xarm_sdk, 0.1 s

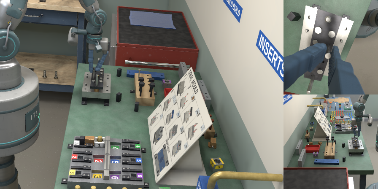R 335 265 138, 0 0 -100, -98 -21 0, 10. Base. Camera 741 -1396 967, -9 87 -48, 98 16 11
arm.set_servo_cartesian([335.1, 264.7, 137.7, -180.0, 0.1, -77.8])
arm.set_gripper_position(97)
base.move(0.0, 0.0, 0.0)

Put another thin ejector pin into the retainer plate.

arm.set_servo_cartesian([336.4, 265.9, 111.3, -179.9, 0.2, -77.8])
arm.set_gripper_position(4)
base.move(0.1, 0.2, 0.0)
